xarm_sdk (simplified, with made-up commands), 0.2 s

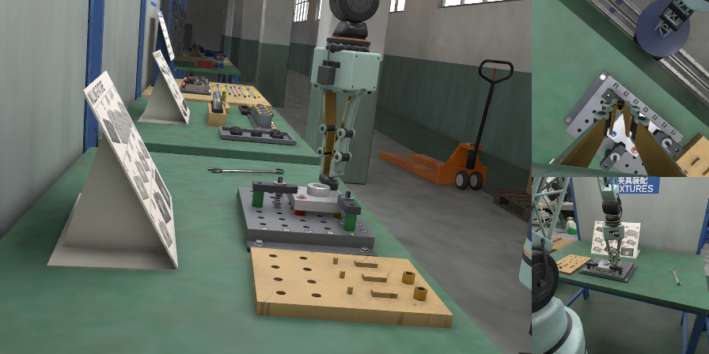R 650 29 104, 0 0 -100, -52 85 0, 16. Camera 944 1317 351, -12 -97 -22, -99 10 10
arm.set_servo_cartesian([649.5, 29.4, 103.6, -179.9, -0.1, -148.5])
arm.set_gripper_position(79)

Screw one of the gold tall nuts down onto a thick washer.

arm.set_servo_cartesian([649.6, 29.6, 103.6, -179.9, -0.1, -162.0])
arm.set_gripper_position(128)
